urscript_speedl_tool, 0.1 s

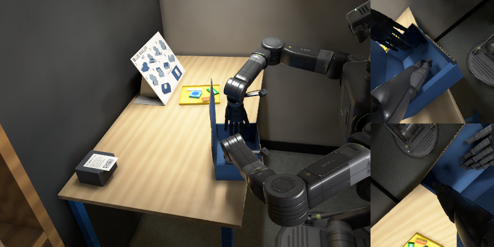R 168 733 1125, 10 45 89, -5 89 -44, 32, tips 56 104 74, 27 146 94, 4 157 96, -17 147 95, -40 123 86. L 128 849 846, -4 99 -14, -19 -14 -97, 33, tips 55 -104 74, 27 -144 95, 5 -159 95, -18 -146 96, -40 -123 86. Base. Camera 1649, -5 57 82, 100 9 0

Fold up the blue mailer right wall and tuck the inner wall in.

speedl(in_tool([0.001, 0.041, 0.019, 0.00, 0.00, 0.00]), a=5) # right
rq_move(207) # right
set_thumb([0.000, 0.000, 0.000]) # right
set_index([0.000, 0.000, 0.000]) # right
set_middle([0.000, 0.000, 0.000]) # right
set_ring([-0.007, 0.006, -0.016]) # right
set_little([0.000, 0.000, 0.000]) # right
speedl(in_tool([0.000, 0.000, 0.000, 0.00, 0.00, 0.00]), a=5) # left
rq_move(208) # left
set_thumb([0.000, 0.000, 0.000]) # left
set_index([0.000, 0.000, 0.000]) # left
set_middle([0.000, 0.000, 0.000]) # left
set_ring([0.000, 0.000, 0.000]) # left
set_little([0.000, 0.000, 0.000]) # left
set_base([0.000, 0.000, 0.00])
